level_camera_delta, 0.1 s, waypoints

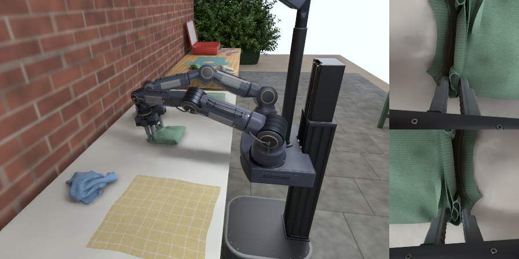R -216 624 1274, 16 99 -2, -97 16 17, 21. L -240 625 1152, 16 99 -3, 97 -16 -17, 14. Base. Camera 1457, -1 46 89, 100 3 0

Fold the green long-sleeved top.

R490498502501500507511 L489498501501500506517 B500500500
